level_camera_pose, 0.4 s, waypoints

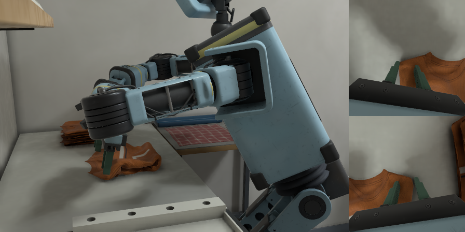R -281 416 1302, -20 98 -6, -27 1 96, 38. L -212 413 1079, -20 98 -5, -26 -1 96, 38. Base. Camera 1251, 0 23 97, 100 1 0
R430604576480598494473501596038 L447603520480598495474499596038 B500500500

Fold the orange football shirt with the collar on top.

R430607575480598494473501596038 L447606520480598496473499596038
